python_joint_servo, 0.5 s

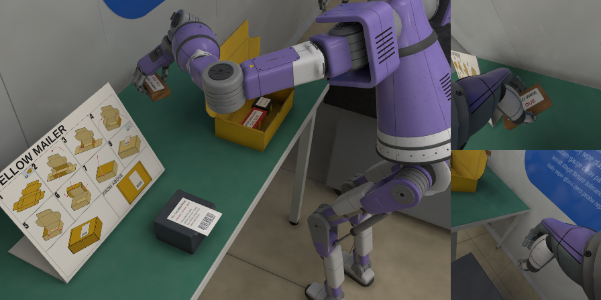R joints 27 59 9 106 84 -70 -30, 461 -350 946, 8 7 -99, 77 63 11, 32, tips 15 24 124, 21 70 126, 4 71 125, -13 71 122. L joints 92 67 -69 99 45 -87 105, 554 417 973, 20 -12 -97, -35 -94 4, 52, tips 16 -15 124, 20 -83 125, 4 -82 125, -13 -81 122. Torso joints 442. Base. Camera -442 1102 1821, 52 -51 -69, -71 -71 -1
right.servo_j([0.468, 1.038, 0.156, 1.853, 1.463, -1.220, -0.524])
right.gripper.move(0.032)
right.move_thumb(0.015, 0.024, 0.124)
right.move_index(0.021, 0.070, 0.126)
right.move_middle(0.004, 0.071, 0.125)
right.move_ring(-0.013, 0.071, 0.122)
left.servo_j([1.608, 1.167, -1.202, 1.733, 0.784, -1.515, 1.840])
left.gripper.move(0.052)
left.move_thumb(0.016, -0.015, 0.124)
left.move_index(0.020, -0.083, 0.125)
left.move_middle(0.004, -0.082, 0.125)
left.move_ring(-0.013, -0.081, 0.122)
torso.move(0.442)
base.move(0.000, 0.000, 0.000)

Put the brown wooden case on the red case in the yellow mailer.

right.servo_j([0.468, 1.039, 0.156, 1.854, 1.462, -1.220, -0.523])
right.gripper.move(0.033)
right.move_thumb(0.015, 0.024, 0.125)
left.servo_j([1.626, 1.227, -1.166, 1.900, 0.844, -1.581, 1.828])
left.gripper.move(0.037)
left.move_thumb(0.017, -0.053, 0.112)
left.move_index(0.021, -0.060, 0.121)
left.move_middle(0.004, -0.070, 0.123)
left.move_ring(-0.012, -0.075, 0.121)
